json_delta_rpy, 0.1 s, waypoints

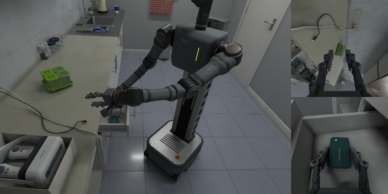R 442 -331 600, 69 45 -57, 55 -84 0, 61. L 706 -135 1034, 31 -86 -40, 30 -31 90, 36. Camera 1022 441 1537, -61 -51 -60, -67 74 6

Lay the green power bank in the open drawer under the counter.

{"right": {"position": {"x": 0.1, "y": 0.2, "z": 0.0}, "rotation": {"roll": -0.6, "pitch": 0.2, "yaw": -0.2}, "grip": 0.49}, "left": {"position": {"x": 1.3, "y": -0.5, "z": -1.3}, "rotation": {"roll": 0.1, "pitch": 0.0, "yaw": 0.3}}}
